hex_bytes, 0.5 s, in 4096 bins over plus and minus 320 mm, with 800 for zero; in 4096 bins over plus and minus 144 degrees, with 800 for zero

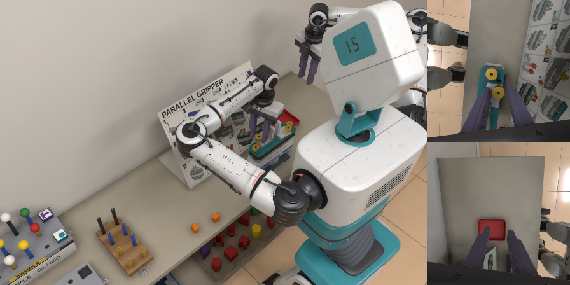R 338 1009 1243, -1 100 -1, 54 0 -84, 35. L 151 1068 999, 0 100 1, -85 -1 53, 34. Base. Camera 2070, 0 74 67, 100 0 0

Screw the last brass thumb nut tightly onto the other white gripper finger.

800800800800800800B928057FE7EE81B7ED5F2C4A800800800
